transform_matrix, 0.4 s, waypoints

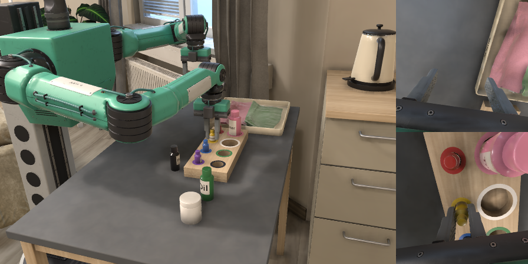R 559 34 855, 0 0 -100, 100 1 0, 20. L 417 314 964, 0 0 -100, 100 0 0, 79. Base. Camera 863 -1016 1355, -29 87 -41, 95 31 -4
right matrix: -0.005 1.000 0.003 0.559 1.000 0.005 0.001 0.034 0.001 0.003 -1.000 0.855; gripper: 0.020
left matrix: 0.003 1.000 0.003 0.417 1.000 -0.003 -0.004 0.314 -0.004 0.003 -1.000 0.964; gripper: 0.079
base: 0.000 0.000 0.000

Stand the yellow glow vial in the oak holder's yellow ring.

right matrix: -0.006 1.000 0.003 0.558 1.000 0.005 0.001 0.034 0.001 0.003 -1.000 0.852; gripper: 0.015
